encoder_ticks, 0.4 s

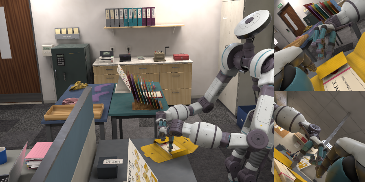R joints 30 23 -20 83 119 -55 -100, 679 -43 856, 36 74 -56, 8 58 81, 17, tips 21 31 153, 23 83 155, 8 54 93. L joints 44 30 -32 89 79 -65 -53, 693 82 852, 8 -25 -97, -25 93 -26, 79, tips 24 8 152, 21 -128 153, 9 -54 93. Torso joints 531. Base. Camera 1187 1668 1714, -19 -94 -28, -98 20 -3
2388,2307,1819,2994,3398,1425,915,17,21,31,153,23,83,155,8,54,93,2550,2385,1687,3063,2945,1307,1443,79,24,8,152,21,-128,153,9,-54,93,531,0,0,2048

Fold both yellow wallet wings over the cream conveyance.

2387,2299,1814,2999,3391,1433,918,15,22,33,153,22,83,155,8,54,93,2540,2382,1696,3055,2961,1318,1421,80,25,9,152,21,-130,153,9,-55,92,531,0,0,2048
